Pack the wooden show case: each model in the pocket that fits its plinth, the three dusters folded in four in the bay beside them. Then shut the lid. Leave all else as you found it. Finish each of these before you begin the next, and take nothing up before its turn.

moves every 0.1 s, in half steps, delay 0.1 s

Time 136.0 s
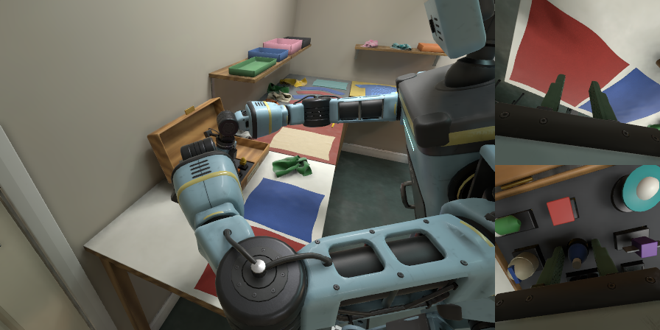C533 R477637446488599505537500593044e560573452 L492619362526597500502500600039e507567291

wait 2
R500494500
R501484498e501486508
R501470498
R503456500
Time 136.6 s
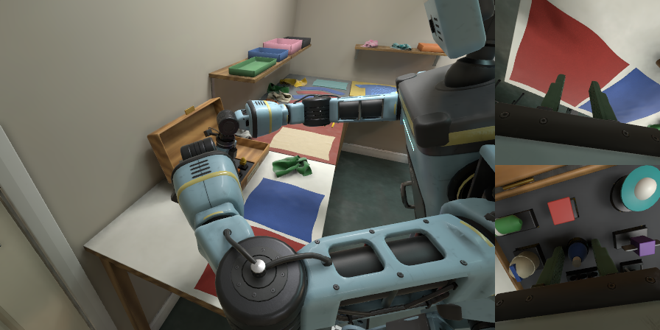C533 R477634446487599505537500593044e560570454 L492619362526597500502500600039e507567291

R504448498
R504444498
R503458500
hold
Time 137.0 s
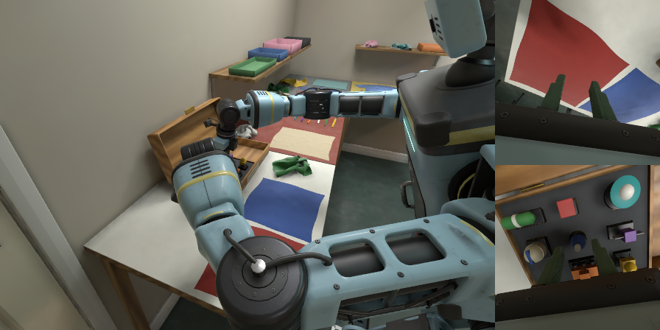C533 R478623446487599505537500593044e561566457 L492619362526597500502500600039e507567291

R501498498
hold
hold
R509494501500494500500 L507502500500508500500
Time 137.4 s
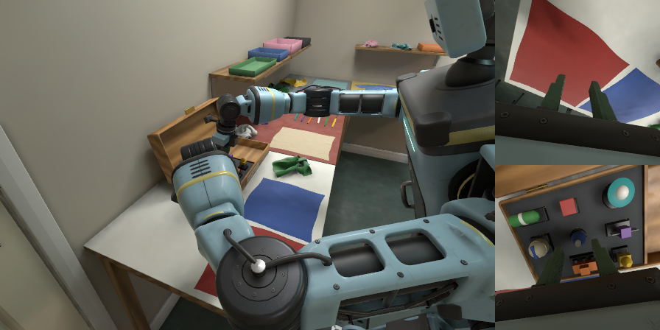C533 R478622445488599505537500593044e561566457 L492619362526597500502500600039e507567291

R522486500500488500500 L514504500500518503500
R544478499500480500500 L528506502500526503500
R563476498500476497497e543496567 L540508506500532503500
R568482497500474497500e543494564 L546510508501536506500
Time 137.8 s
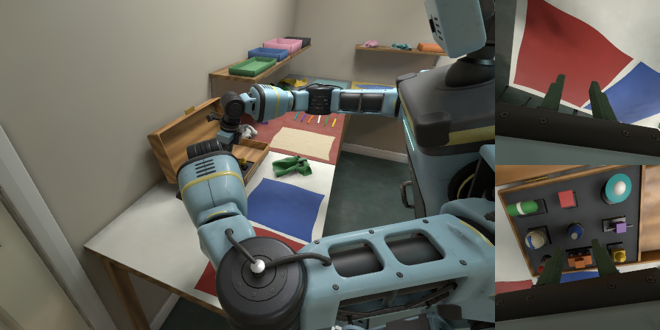C533 R484619445487599504527500596044e567566468 L496620362524597496516500599039e507568291

R561492496500472497500 L541510507501538506500
R547500496500472497500 L531508505503536502500
R535502495501472496500 L521506505505536503500
R539506496501472496500 L518506505505536503500e499494504
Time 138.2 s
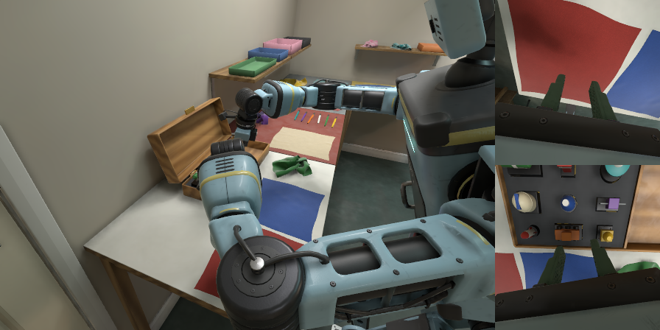C533 R496617445488599502507499600041e574566476 L504622364519598492542499591039e507569292

R549510496501472496500 L523506506503536502500
R558512497501472496500 L527506507505536503500
R559512495501472496500 L533508509505536503500
R558510494500472497500 L533508509505536503500
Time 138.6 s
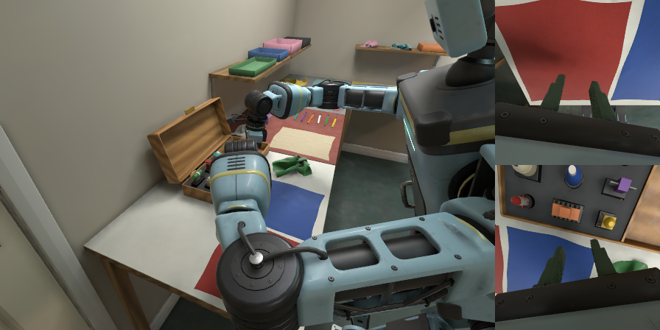C533 R507619444491600500486498599041e581567483 L509624365514599491565498576039e507569293

R561510494500472497500 L535510510502536504500
R561510494501472496500 L535510510502536504500
R559510495501472496500 L535508510505536503500
R559510495501472496500e533498523 L532508510505536503500
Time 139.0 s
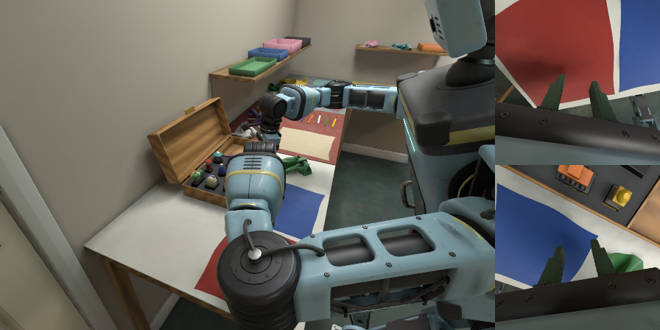C533 R520621443493600499465498594041e588569488 L516625367509599490583498556039e507570296

R559510495501474496500e533496523 L530508509505536503500
R555510495500474497500 L529508508503536502500
R551510494500472497500 L528508509503536502500
R552512492501472496500 L531508512503536502500e499498516
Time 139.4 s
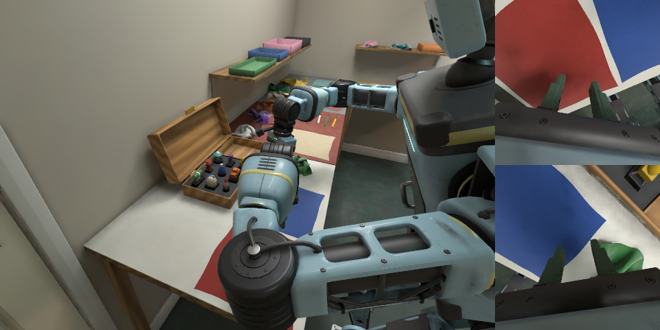C533 R532623442495600498447499585041e595569493 L523627369504600492595499531039e507571298

R558514490502472497500 L535510512505536503500
R568518484501472498500 L543512515504536501500
R573520476501470498497 L548514519503538500500
R572522474502470497497 L549514520504538498500
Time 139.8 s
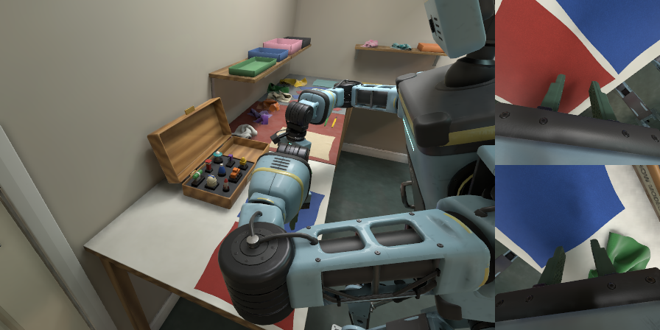C533 R545627439497600498430499572041e602570496 L531630372501600494600500504039e507572303

R566522475502472497500 L545514519506536499500
R560520476501472498500e518504505 L537514516506536499500
R555518480501472498500e514502505 L533512516504536501500
R546518483501472498500e510504502 L527512514504536501500
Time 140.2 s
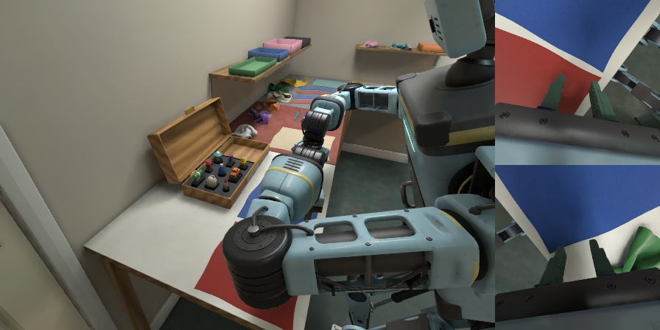C533 R559631434499600500417499555038e606571497 L540632376500600498597500476039e507574308

R538520485501474498500 L525516513504534498500
R535530485501484498500 L526526511503520500500
R535544485 L526540508
R523542492 L517540507500500500500
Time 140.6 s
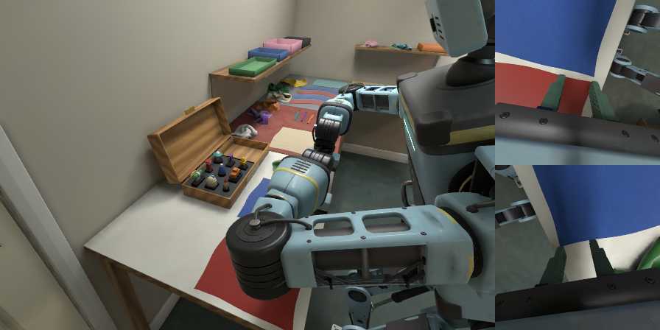C533 R567637431500600501409500542038e608575497 L546637378500600500591500458039e509578312

R508534499 L505532503
R500520500 L500518500
L500506500
hold
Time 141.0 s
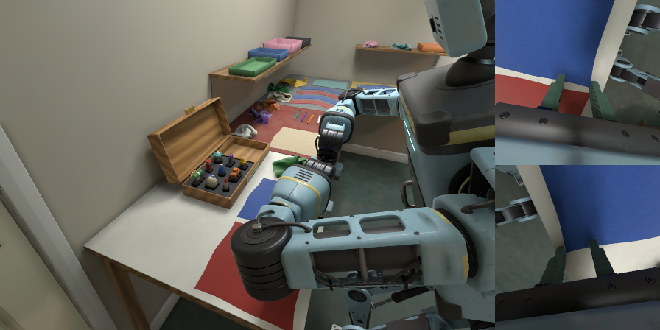C533 R569643430500600501409500542038e608578496 L547643379500600500591500458039e510580313

hold
R500504500 L503506500
R501512498497498500500 L504516498
R502516497 L506520499
R503516500 L503518500
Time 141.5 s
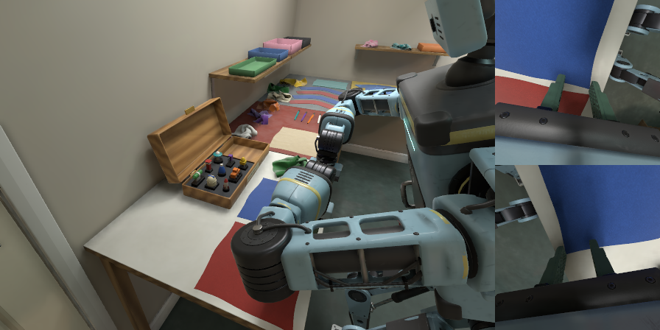C533 R569645430500600499409500541038e609579496 L548645379500600500591500459039e510582313

R500514500 L500514500
L500510500
R500504500 L500506500500500500497
hold
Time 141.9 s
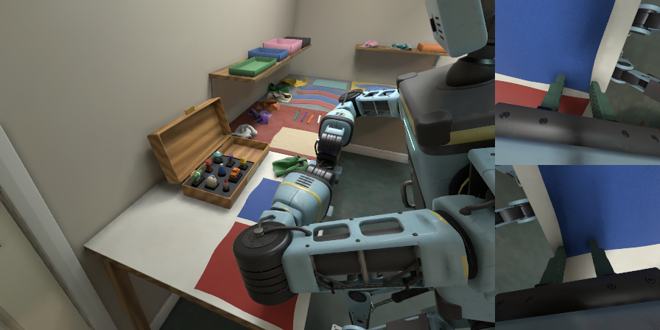C533 R570647430500600499409500541038e609579496 L548647379500600500591500459038e511583313

L500504500
hold
L500502500
hold
L500502500500500500503
hold
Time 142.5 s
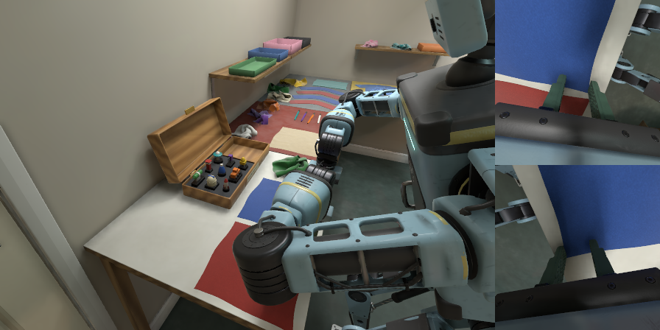C533 R570647430499600499409500541038e609579496 L548647379500600500591500459038e511583313

L501502498500500500497
hold
hold
hold
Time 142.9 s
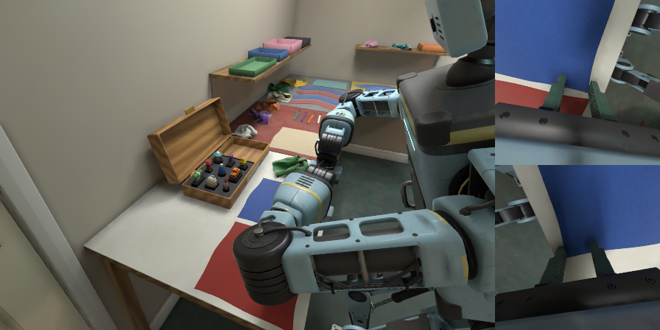C533 R570647430499600499409500541038e609579496 L549647379500600500591500459036e510583313

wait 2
R500502500501500498490 L500502500500500500490
R500502500501500498490 L500502500500500500490
R500502500500500500490 L498502499500500500490
R500504500498500499490 L498504499500500500490
R502504501498500499490 L500502500500500500490
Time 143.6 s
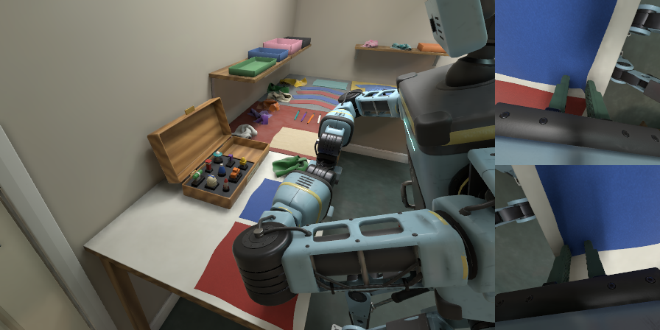C533 R569647430499600500409499541018e609579496 L548647379500600500591500459018e510583312

R502502501500500500491 L500504500498500499492
R502502501500500500493 L500502500498500499493
hold
R500504500500500500495 L501504498500500500495
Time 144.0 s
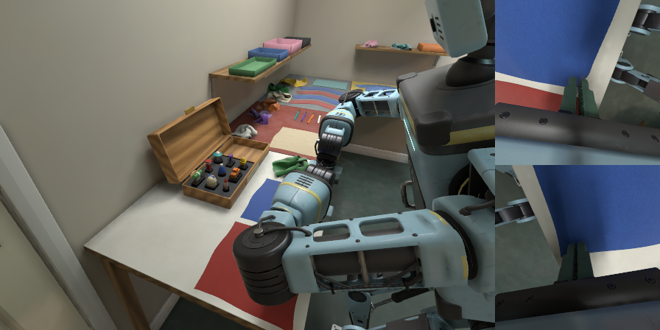C533 R570647430499600500409500541003e609579496 L548647379500600500591500459005e510583313

hold
R500502500 L500502497
hold
hold
L500504500
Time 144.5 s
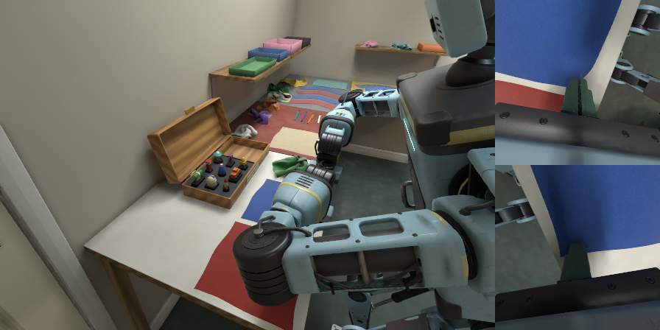C533 R569647430499600500409499541000e609579496 L549647379500600500591500459002e510583312

hold
hold
R500504500 L500502497
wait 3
R500498500
R503494500498500499538
R507492497
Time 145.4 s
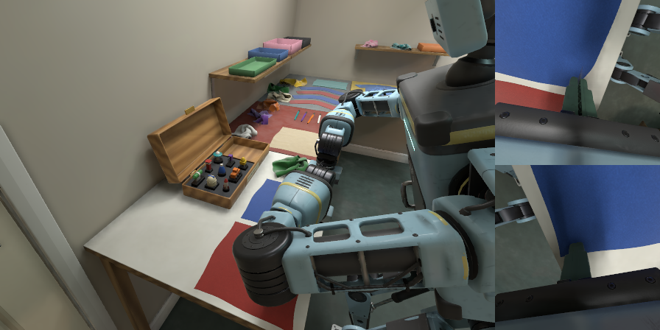C533 R570646430500600500409500541000e609579496 L548647379500600500591500459002e510583312

R511494495501500498500 L500502500
R508498496
hold
R501504498
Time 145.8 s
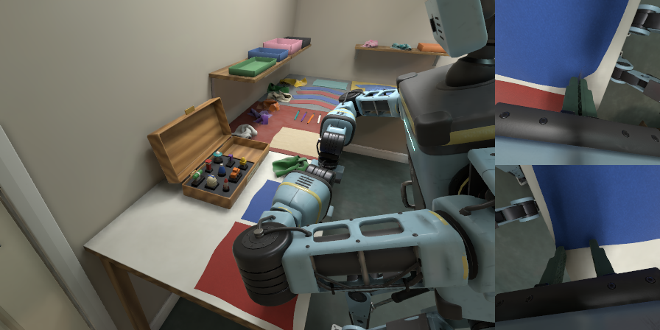C533 R571646429500600500409500541038e609579496 L548647379500600500591500459002e511583312

R501508498
R500506500
hold
hold
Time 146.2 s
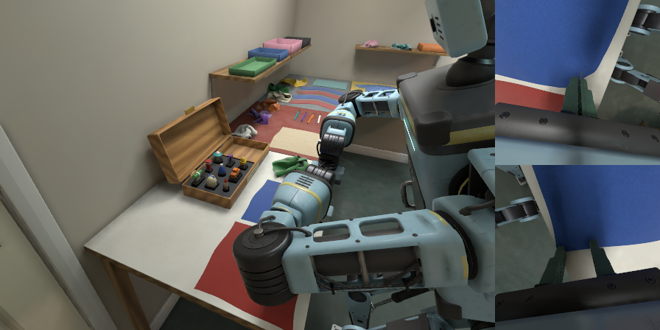C533 R571647429500600500409500541038e609580496 L548647379500600500591500459002e511583312

R500502500
R500504500
R500506500
R500508500
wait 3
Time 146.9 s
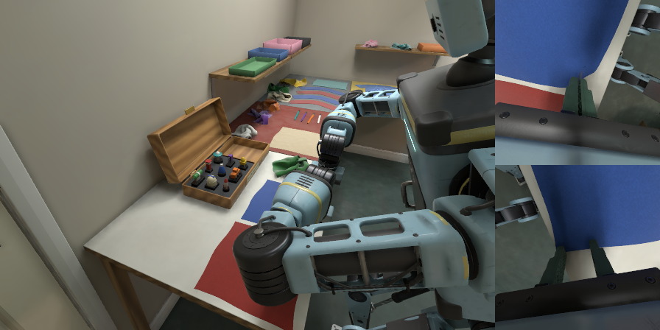C533 R571647429500600500409500541038e609580496 L549647379500600500591500459002e511583312

hold
R500506500500500497490
R500506500500500497490
R500506500498500499490
R503506500498500499490
R503508500500500497490
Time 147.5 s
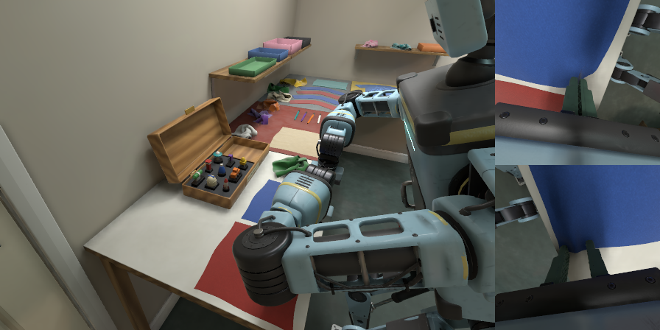C533 R571647429500600500409500541019e609580496 L549647379500600500591500459002e511583312

R503506500500500497491
R503506500501500498493
R503508500
R503508500498500499495
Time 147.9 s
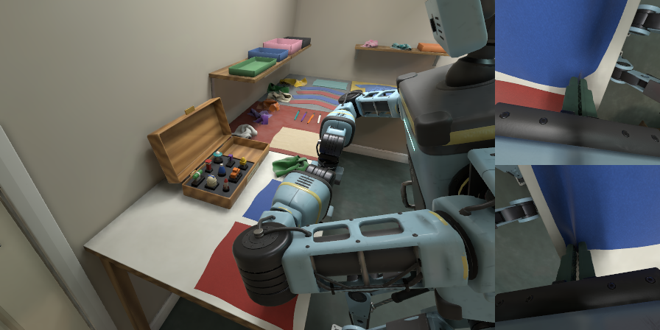C533 R571647429500600500409500541006e609580495 L549647379500600500591500459002e511583312

hold
R502506501
hold
hold
hold
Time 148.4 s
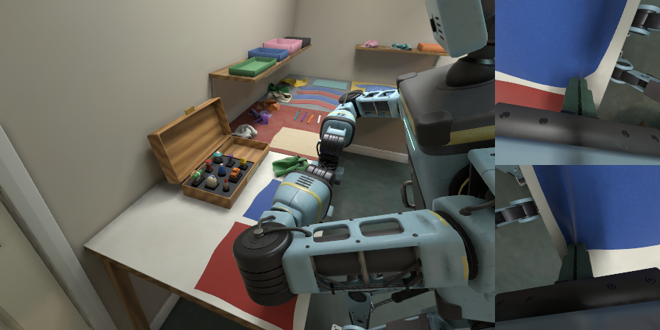C533 R571647429500600500409500541002e609580496 L549647379500600500591500459002e511583312

R502508501
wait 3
R499498502 L496492502
R494486505 L490480503500502500500
R484472509500502500500 L483464507
R481462509 L478456511
R478458511 L472454515500502500500
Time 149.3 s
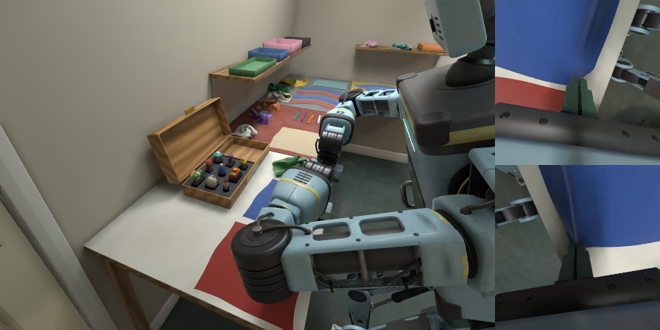C533 R569643430500600500409500542002e609577496 L546641380500600500591500458002e509579312

R474460513500502500500 L470456515
R471466517 L466458518500502500500
R469470517501502498500 L462464520500502500500
R465472519500504500500 L461470521
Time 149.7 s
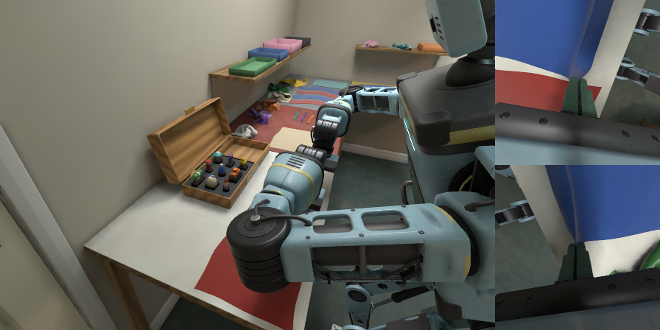C533 R563635433500600500410501543002e607573497 L539632384500600500590500457002e508573313

R462478520 L457474523500502500500
R461486521500502500500 L454482524500504500500
R461492521502502501500 L453492526500504500500
R461502521502504501500 L451502524
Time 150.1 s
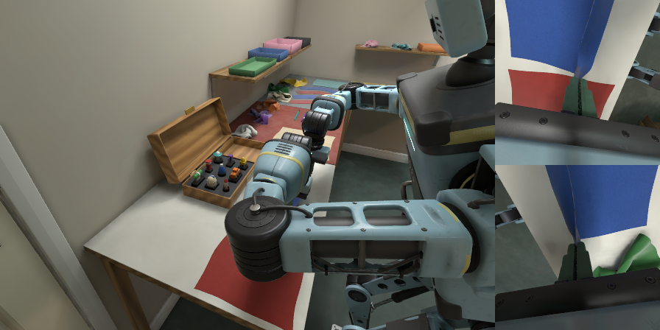C533 R555630437501600500411501545002e605571497 L530627389500600500589500455002e507570315

R461510521 L452512523500502500500e501494513
R462518520500504500500 L455520522500504500500
R465522519 L455526522
R467526519e487504494 L459532520
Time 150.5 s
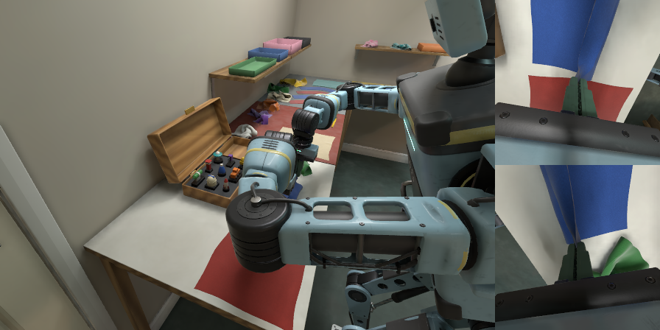C533 R547633442501600500412501547002e602572495 L520630394501600500588499453002e508570318

R467528519502502501500e487504494 L463536518500502503500
R471528517e487508494 L470534515
R478526511500502500500 L474530513500502500500
R484520509 L480524511
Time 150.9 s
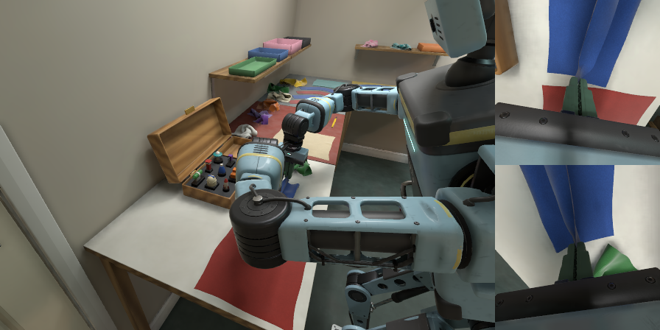C533 R541639445501600501412500548002e599574494 L512637397500600500588500452002e509574321

R488512506 L487516508
L493508503
hold
hold
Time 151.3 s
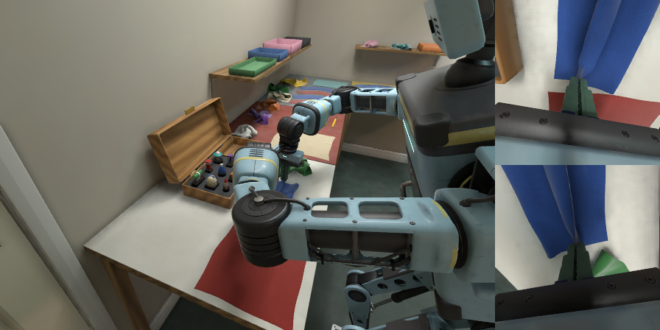C533 R539641446501600500413500548002e599574493 L509640399500600500587500451002e509575323

R500502500
hold
R499502502496502495500 L498502499496500495500
R499502502492502487500 L497504500494500488500
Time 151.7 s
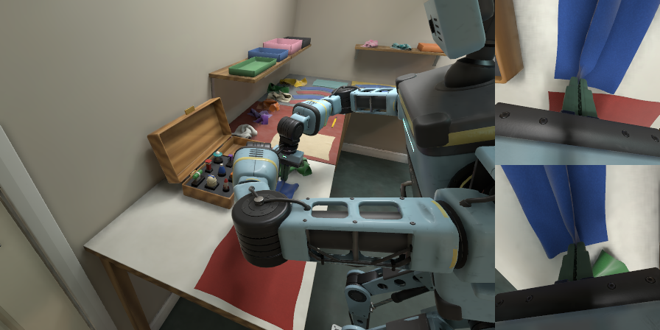C533 R539641446502600500413502549002e599574493 L509640399501600499587498451002e509575323

R498502503488500479500 L497504500489500480500
R497504505486500475500 L497504500487500474500
R495504504484500474500 L494504501483500471500
R498502503485500472500 L497506500483500471500
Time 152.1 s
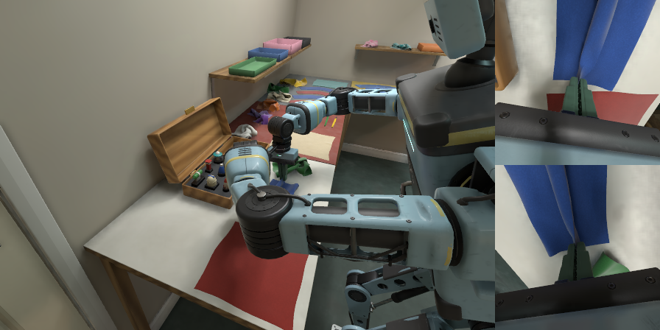C533 R538642447519598489415522548002e594576490 L508641399519598489585478453002e512576330

R498500503486500475500 L497504500486500475500
R498502503488500479500 L497502500488500479500
R498502503491500484500 L497500500491500484500
R499500502494500488500 L497502500494500488500
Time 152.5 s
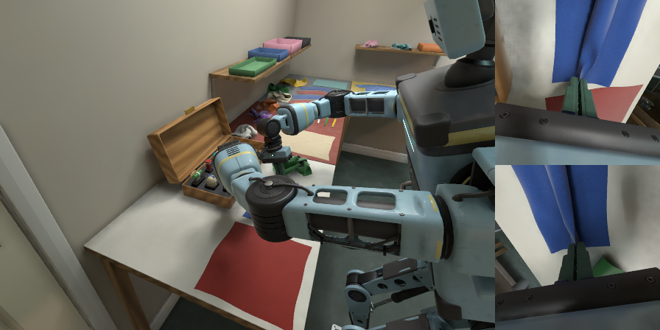C533 R537642447534592480420539545002e590577487 L508642399535592481580461455002e516577339

hold
hold
R500500500
hold
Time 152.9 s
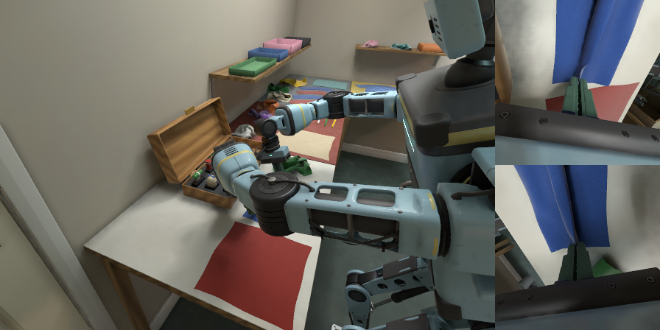C533 R537642447537591479421542545002e589578486 L508642399537591480579458456002e517577340

hold
hold
R500500500500500500528 L501500498500500500528
hold
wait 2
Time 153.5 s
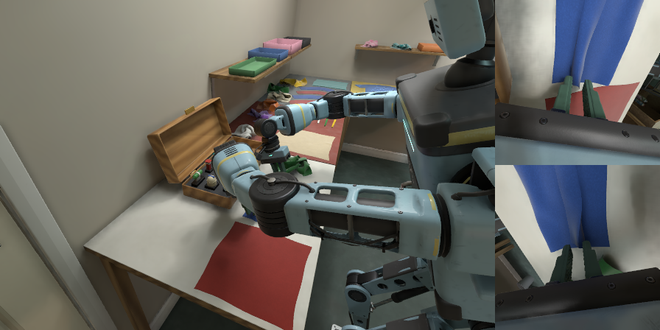C533 R537642447537591479421542545030e589578486 L508642399537591480579458456030e516577340

hold
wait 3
R497496500 L496496502
R493490503 L492490504
R488482506 L488480506
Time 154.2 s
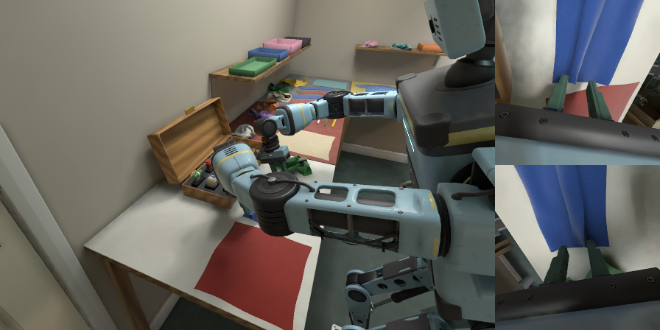C533 R537641448537591479421542545030e588577486 L507641399537591480579458456030e517577341

R486476510 L487474508
R483470510e488478496 L483470510
R480468511 L480468511
R484474509 L484474509
